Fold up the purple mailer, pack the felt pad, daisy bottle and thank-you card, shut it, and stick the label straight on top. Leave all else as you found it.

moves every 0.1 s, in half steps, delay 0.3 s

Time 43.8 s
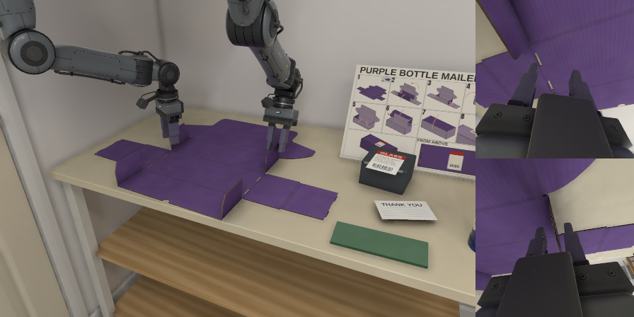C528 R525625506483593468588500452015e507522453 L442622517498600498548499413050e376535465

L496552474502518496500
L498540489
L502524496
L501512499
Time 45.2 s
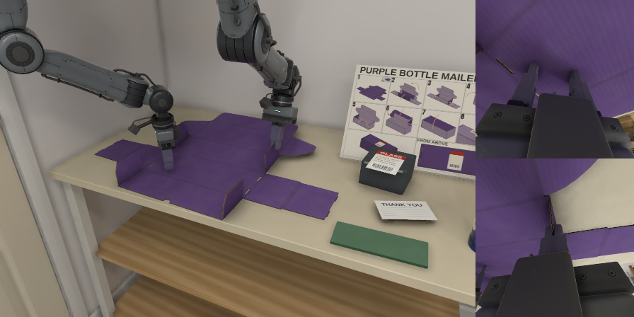C528 R524622504488598482588501452002e500531438 L440635507500600500528500404050e373535467

R490488477533500483500
R489488475535500482500
R487490474534500481500
R487492474534500481500
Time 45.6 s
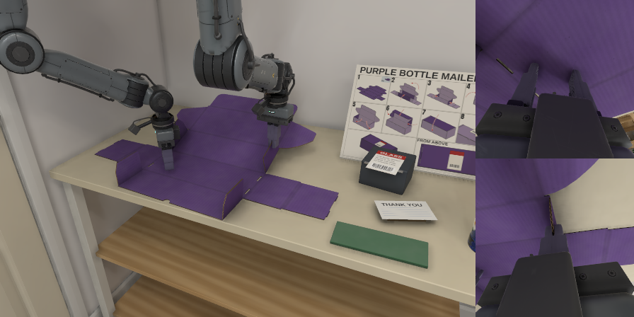C528 R522618500500600507588504453002e491535416 L440635507500600500528500404050e373535467

R486496472532502482500
R483496472531502480500
R483500472531504480500
R482502471529504482500
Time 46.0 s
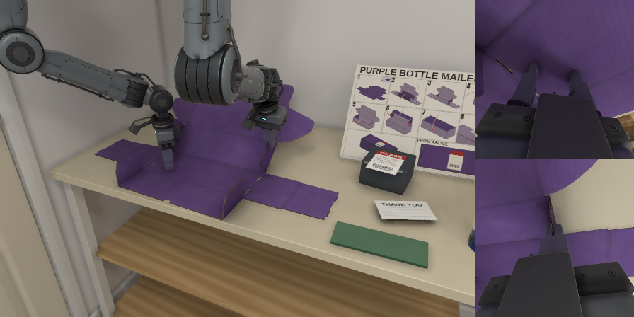C528 R520615495514593533589503454002e486534395 L441635507500600500528500404050e373535467

R482504471528504480500
R480506469527506482500
R480510469527508482500
R480512469525506483500
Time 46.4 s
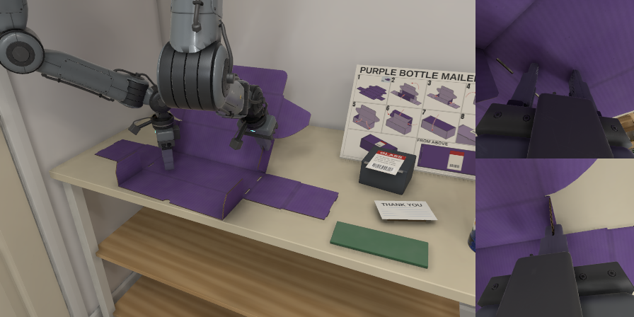C528 R516614490530579554587499452002e482530382 L441635507500600500528500404050e373535467

R482516468526504484500
R482520468526504484500
R482522468525504486500
R482526468523502487500
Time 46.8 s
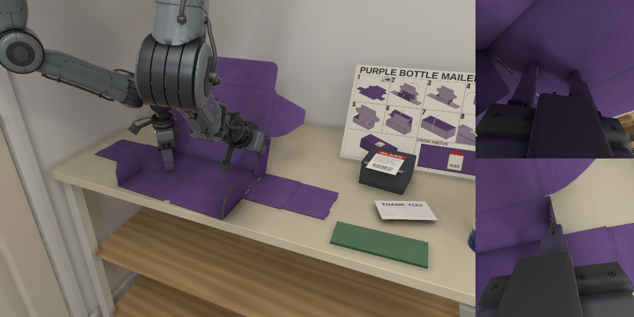C528 R513614485544557569585498447002e477527378 L441635507500600500528500404050e373535467

R486524472516500491500 L500490497
R491518481504498499500 L500448497
L497410500500500500518
R495514488 L493400504500502500500
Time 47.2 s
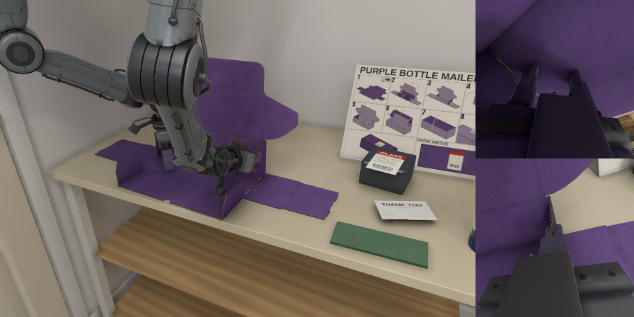C528 R510617480551533579584500446002e474529382 L441634507500600500528500404050e372535467

L488416508499510501500
L485448508496524501500
L487472506494532503500
L485478508494536503500
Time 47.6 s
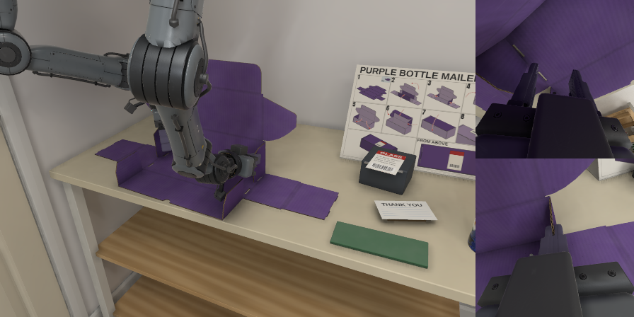C528 R510617480551532580584500446002e474529382 L440615508501600500525500403050e367534460

L484478509493536501500
L481480509493536501500
L482482510494536503500
L482482513494536503500
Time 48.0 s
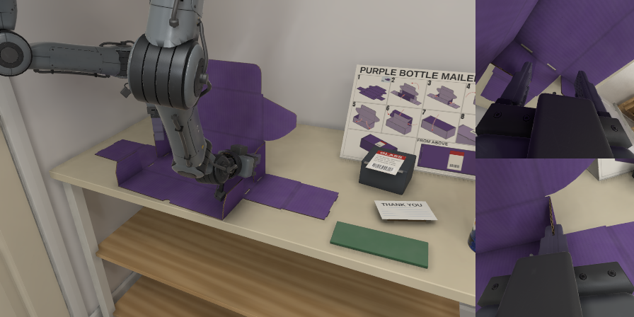C528 R510617480551532580584500446002e474529382 L437609510499600495498495400068e370534457

L481482515494536500500
L479486516494534500500
L481500517494532503500
L485518519496524501500
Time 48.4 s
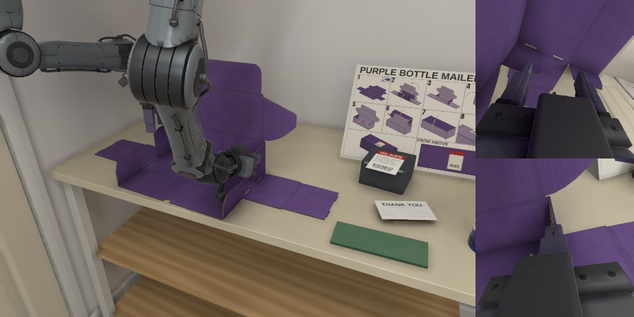C528 R510617480551532580584500446002e474529382 L433605513497600492470491405068e376534455

L489528515499514501500
L491530505499506501500
L497524500
hold
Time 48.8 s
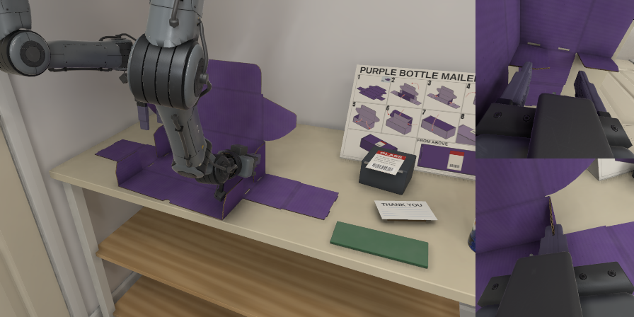C528 R510617480551532580584500446002e474529382 L430607517494599490453488413068e378535458

hold
hold
R493514490491500505530
hold
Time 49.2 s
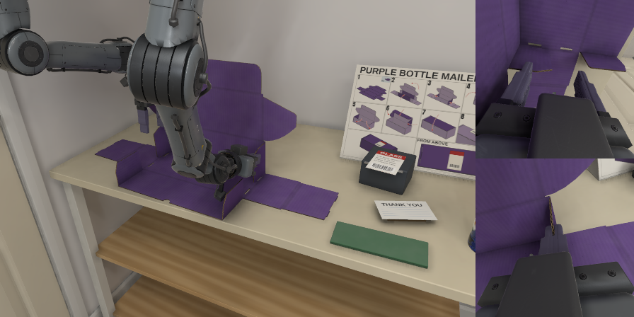C528 R510617480551532580584500446002e474529382 L430609517495599490452489413067e376535460

hold
hold
hold
hold
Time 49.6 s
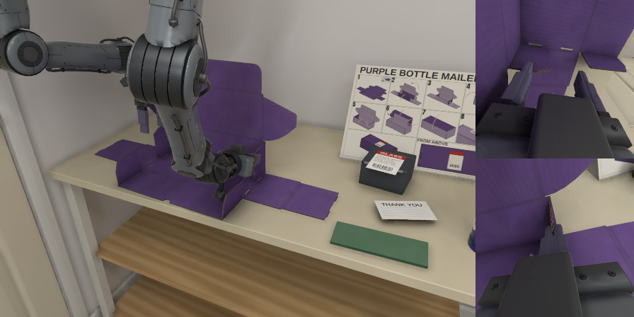C528 R509618479551534579584500446010e474528382 L430609518495599491452490413068e376535460

hold
hold
R494494481499500501500
R479480446494500505500
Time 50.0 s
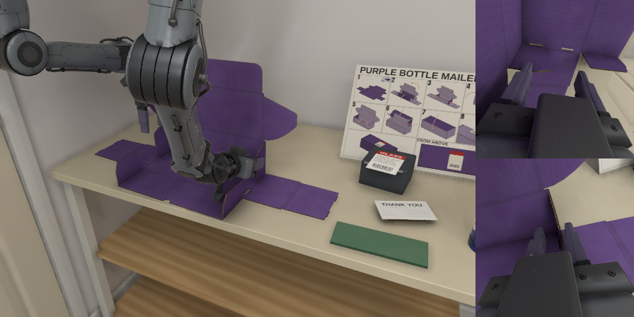C528 R509619479550536579584500446032e474528382 L430609518496600491452490413068e376535460

R465476416493494507500
R458482408497480505500 L495514491
R457492413500474503500
R457504413503480500500
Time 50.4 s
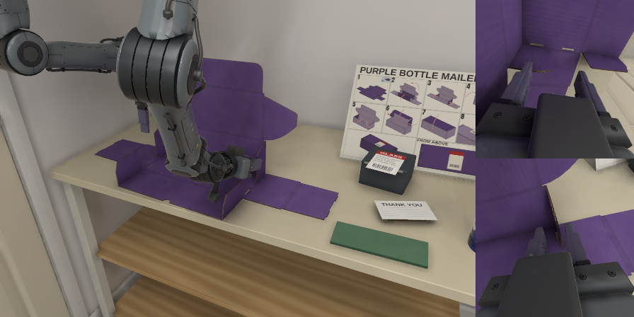C528 R505615468548540578585501448032e473523370 L430609518496600491452490413068e376535460

R458518420509494498500
R463532429510510491500
R469544447512516489500
R482552471513510491500
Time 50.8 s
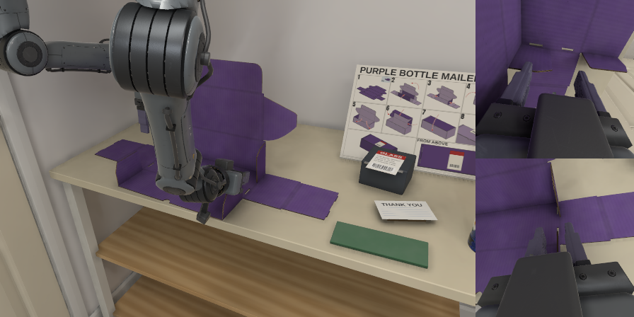C528 R495616449537539585591502459032e476516359 L430609518496600491452490413068e376535460

R494542487512504492500
R497522497
hold
hold
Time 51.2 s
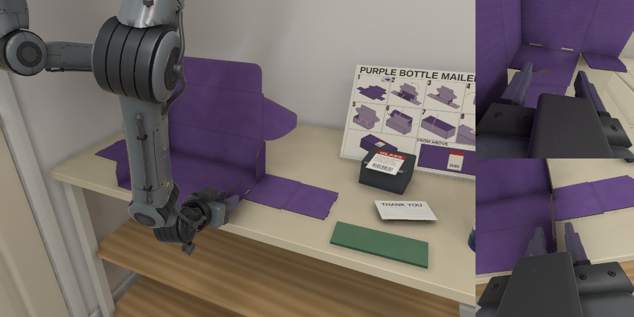C528 R491626441546527585588500453032e468524375 L430609518496600491452490413068e376535460

R501500499500500500468
hold
hold
hold
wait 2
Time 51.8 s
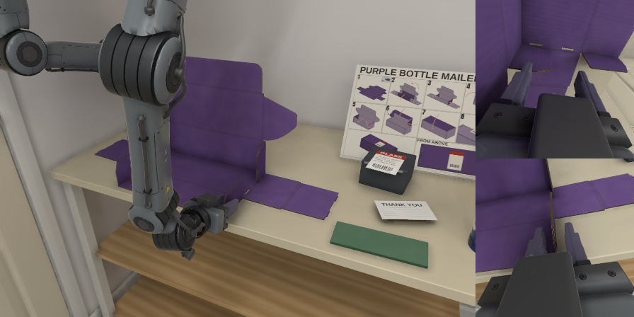C528 R491626441546527585588500452032e468525377 L430609518496600491452490413068e376535460

hold
hold
hold
R505500493497500500500
hold
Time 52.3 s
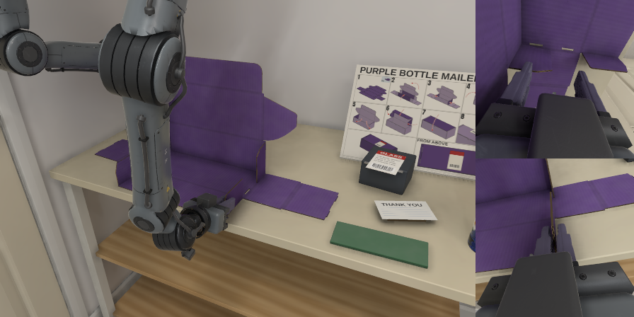C528 R490626442546527585588501452003e467525377 L430609518496600491452490413068e376535460

hold
hold
R507492499486500505500
R511482503471500513500
R510478505467500517500
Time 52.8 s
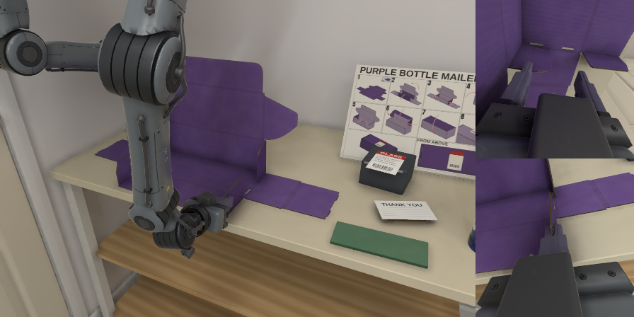C528 R490626442545527585588501452002e468524376 L430609518496600491452490413068e376535460

R509480508467500517500
R509480510465500518500
R511482512465500518500
R513484515465500518500
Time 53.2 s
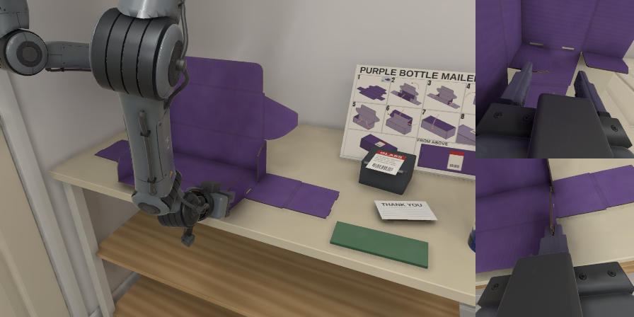C528 R492622444542547578588500453002e471516360 L430609518496600491452490413068e376535460

R513486518465502518500
R513490521466502519500
R514492522466502519500
R516492524468502518500
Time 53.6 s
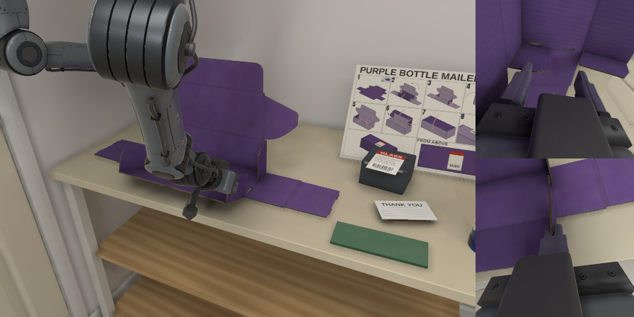C528 R494618448534570563588500453002e475512355 L430609518495600491452490413068e376535460

R514494525468502518500
R514496525467502517500
R516498526467502517500
R516500526468502518500
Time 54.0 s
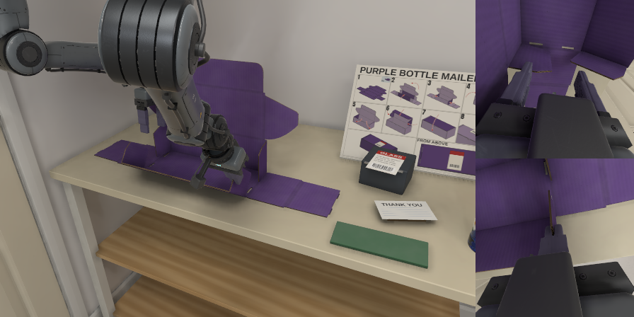C528 R497616453523587544588500453002e477515358 L430609518495600491452490413068e376535460

R514504528468502518500
R514508528469502517500
R515512529469502517500
R515516529471502515500
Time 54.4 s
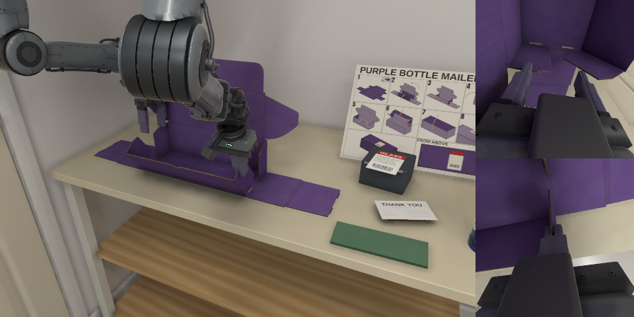C528 R500615458510597520589500454002e479523369 L430609518495600491452490413068e376535460

R516520526472502514500
R516524526472500514500
R514526525475500514500
R508522515487500506500 L499516493501500499500
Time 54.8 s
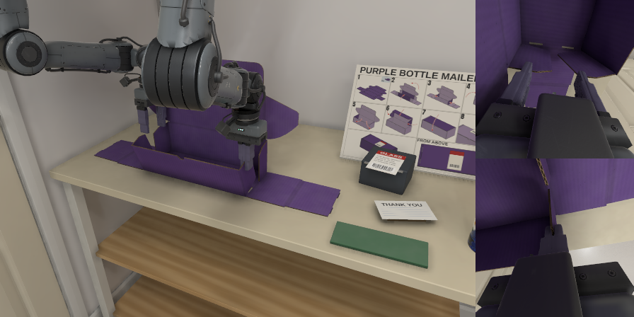C528 R503615463496600493588500453002e481531387 L430609518495600491452490413068e375535460

L499518490507500496500
L498520486509500495500
L501518489507500496500
L501516489503500497500
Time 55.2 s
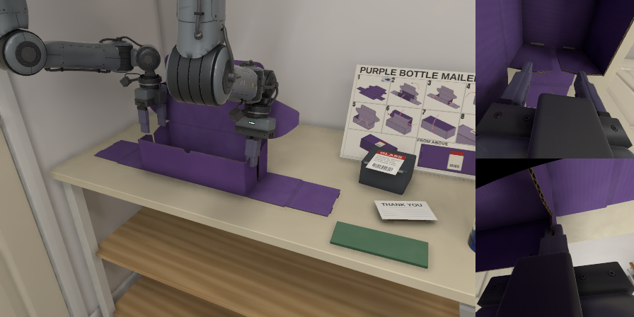C528 R505616468487596476588500453002e484534400 L430609518497600495452494412068e370535461

hold
hold
hold
R500514497504500499534
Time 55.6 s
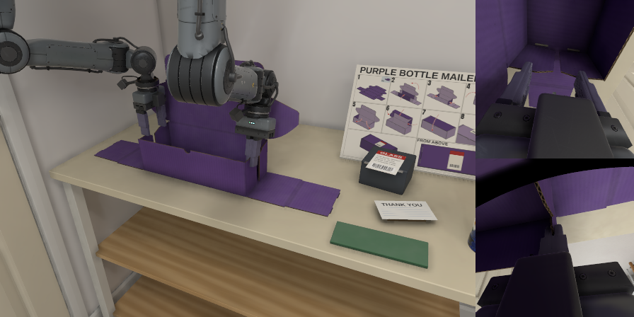C528 R505616468487596476588500453002e484534400 L430610518500600501452501412068e364534463

hold
hold
hold
hold
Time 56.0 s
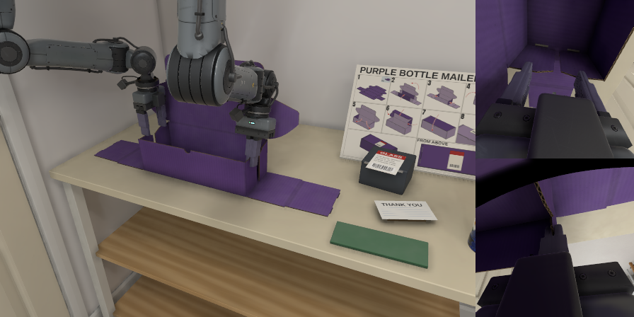C528 R505616468487596476588500453002e484534400 L430610518500600501452501412068e365534463

R499502499 L498516489
R501494499501500499478
R511462503502500496500
R525434507502498493500
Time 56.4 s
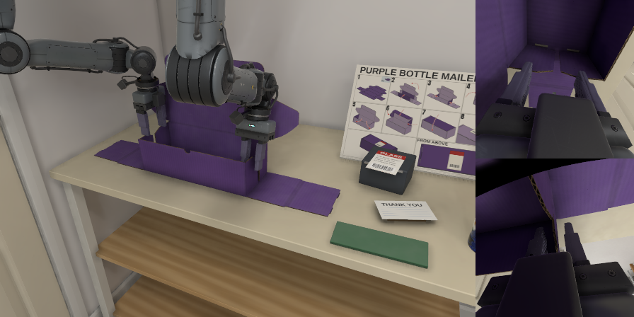C528 R505618468488597478588500453036e484534399 L430610518500600501452501412068e365534463

R540452499508492485500
R550484487513486475500
R554498476513484470500
R559502476513484470500
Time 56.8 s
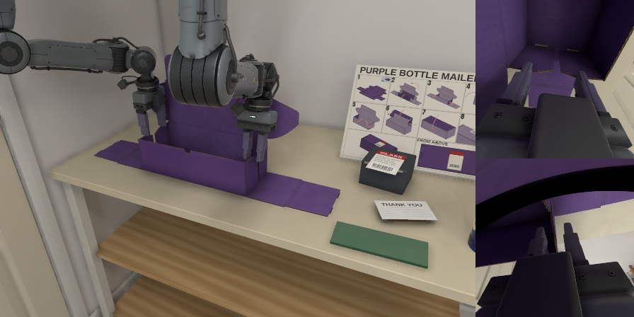C528 R509608469493598480589497454015e488534394 L430610518500600501452501412068e365534463

R561504475514484471500
R559504476516484470500
R556506479515486468500
R559508476513486472500
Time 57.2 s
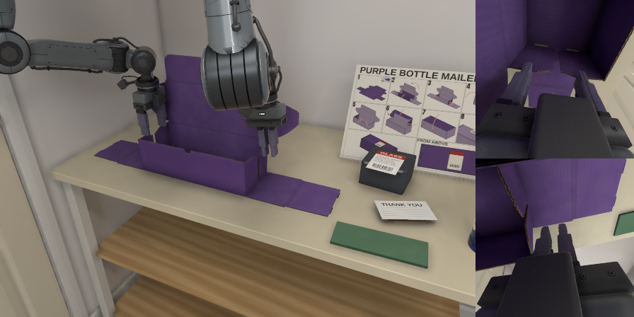C528 R522608465517598491591481464014e506529382 L430610518500600501452501412068e365534463

R567516470512488484500
R574524463511492498500
R579534459508496509500
R582542456508500515500e457504476
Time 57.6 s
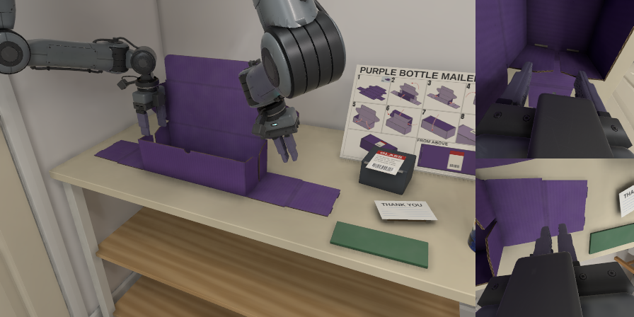C528 R535609461538593505589465471014e524521376 L430610518500600501452501412068e365534463

R572546457503506519500e469512501
R557546462499510523500
R538546471496516525500
R527544476491520526500
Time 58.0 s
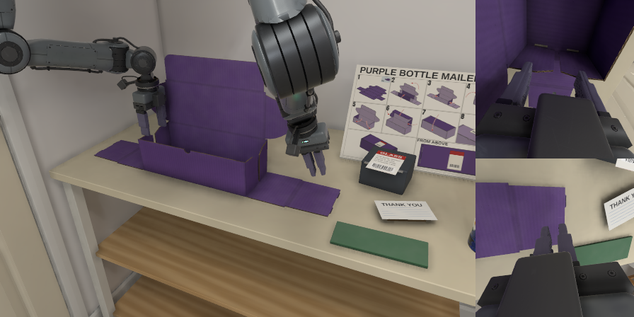C528 R553618452531594511592474471014e515522370 L430610518500600501452501412068e365534463

R520544480487522528500
R515540481487520525500
R508524488492512515500
R502506493497504505500
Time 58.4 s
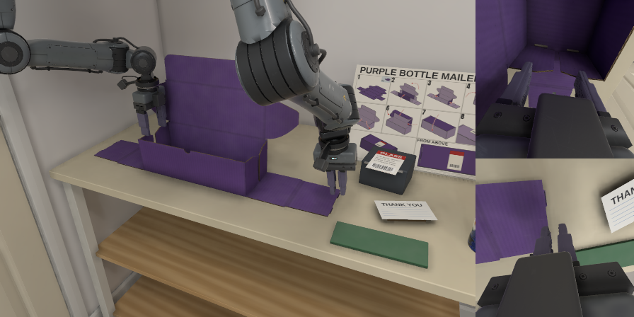C528 R561628447513599504591490459014e513528383 L430610517500600501452501412068e365534463

hold
hold
hold
hold
